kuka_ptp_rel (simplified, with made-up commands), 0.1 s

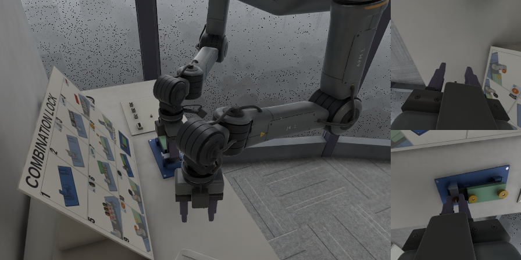R joints 3 0 -51 93 23 -95 29, 322 42 57, 0 0 -100, 0 -100 0, 16. L joints -14 3 3 114 18 -101 52, 347 300 90, 0 0 -100, 95 -32 0, 49. Torso joints 561. Base. Camera 495 633 595, -31 -74 -60, -93 37 2

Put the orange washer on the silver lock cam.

R: GRIP(31.1)
